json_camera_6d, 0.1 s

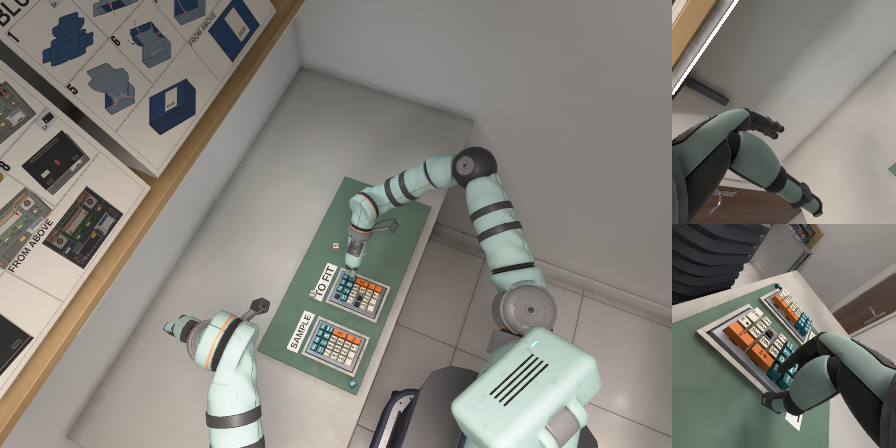R 51 123 1301, 0 49 87, -41 80 -45, 18, tips 13 18 105, 13 60 105, 5 37 62. L -222 196 817, 2 46 89, 92 35 -20, 81, tips 13 10 103, 18 -89 104, 3 -90 105. Base. Camera 2113, -3 -46 -89
{"right": {"position": [0.051, 0.123, 1.301], "rotation": [0.914, 0.352, -0.203, -0.407, 0.795, -0.450], "gripper": 0.018, "thumb": [0.013, 0.018, 0.105], "index": [0.013, 0.060, 0.105], "middle": [0.005, 0.037, 0.062]}, "left": {"position": [-0.222, 0.196, 0.817], "rotation": [0.398, -0.818, 0.416, 0.917, 0.345, -0.200], "gripper": 0.081, "thumb": [0.013, 0.010, 0.103], "index": [0.018, -0.089, 0.104], "middle": [0.003, -0.090, 0.105]}, "base": [0.000, 0.000, 0.000]}

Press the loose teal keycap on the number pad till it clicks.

{"right": {"position": [0.051, 0.128, 1.312], "rotation": [0.914, 0.350, -0.205, -0.406, 0.800, -0.442], "gripper": 0.018, "thumb": [0.013, 0.018, 0.105], "index": [0.013, 0.061, 0.106], "middle": [0.005, 0.037, 0.062]}, "left": {"position": [-0.224, 0.196, 0.818], "rotation": [0.398, -0.817, 0.417, 0.917, 0.345, -0.201], "gripper": 0.081, "thumb": [0.013, 0.010, 0.103], "index": [0.018, -0.089, 0.104], "middle": [0.003, -0.090, 0.105]}, "base": [0.000, 0.000, 0.000]}
